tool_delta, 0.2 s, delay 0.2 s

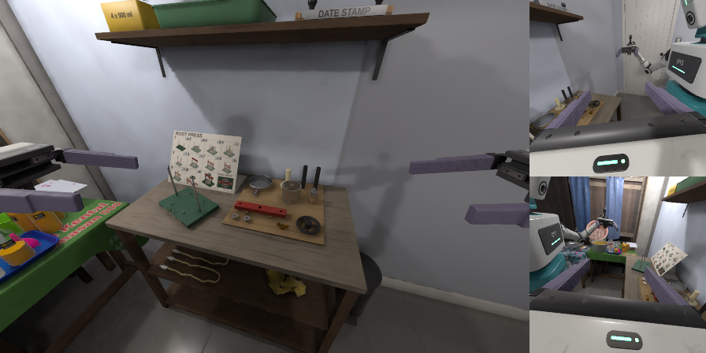R 280 156 229, -97 19 17, 19 6 98, 128. L -259 152 245, 98 16 10, 11 -9 -99, 128. Base. Head -3 31. Camera 567, 0 52 85, 100 0 0

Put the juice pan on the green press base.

R499501499500500500500 L500498502500500500500 B568494396
